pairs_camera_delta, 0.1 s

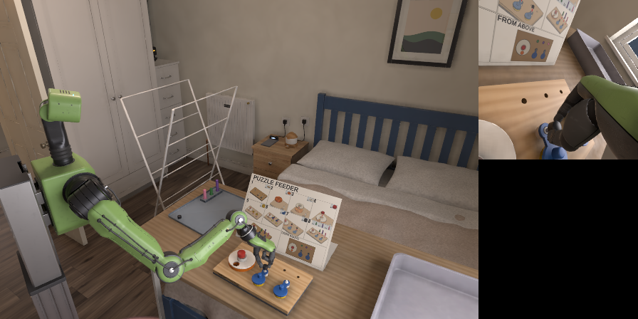R 100 404 1271, 3 97 23, 100 -2 -4, 5, tips 16 33 124, 16 61 125, 7 45 63, -10 44 55. Base. Camera 995, -2 -90 -44

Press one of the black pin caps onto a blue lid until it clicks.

position x=+0 y=+4 z=+2 rotation rx=+0.1 ry=-0.1 rz=+0.0 grip=-5 thumb thumb_x=+2 thumb_y=+17 thumb_z=-6 index index_x=+3 index_y=-17 index_z=-6 middle middle_x=+0 middle_y=+0 middle_z=+0 ring ring_x=+0 ring_y=+0 ring_z=+0 | base forward=+0 left=+0 turn_left=+0.0
